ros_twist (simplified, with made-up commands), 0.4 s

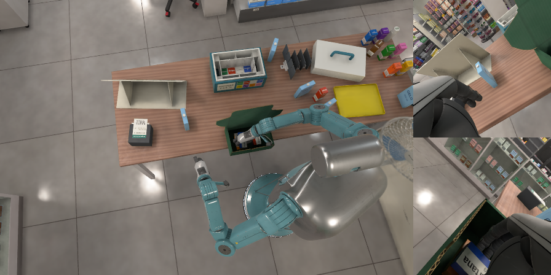R 432 68 817, 0 0 -100, 45 89 0, 37, tips 16 19 125, 22 71 126, 4 70 126. L 418 361 981, 8 -3 -100, -96 26 -8, 96, tips 15 12 123, 21 -106 124, 4 -106 125. Base. Camera 221 487 2278, 23 -18 -96, -60 -80 0

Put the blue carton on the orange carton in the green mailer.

right_twist: {linear: {x: 0.000, y: 0.000, z: 0.000}, angular: {x: 0.00, y: 0.00, z: 0.00}}
right_gripper: {position: 0.039}
right_thumb: {thumb_x: -0.002, thumb_y: -0.034, thumb_z: 0.005}
right_index: {index_x: 0.000, index_y: 0.021, index_z: 0.003}
right_middle: {middle_x: -0.001, middle_y: 0.018, middle_z: 0.005}
left_twist: {linear: {x: 0.000, y: 0.000, z: 0.000}, angular: {x: 0.00, y: 0.00, z: 0.00}}
left_gripper: {position: 0.096}
left_thumb: {thumb_x: 0.000, thumb_y: 0.000, thumb_z: 0.000}
left_index: {index_x: 0.000, index_y: 0.000, index_z: 0.000}
left_middle: {middle_x: 0.000, middle_y: 0.000, middle_z: 0.000}
cmd_vel: {linear: {x: 0.000, y: 0.000}, angular: {z: 0.000}}
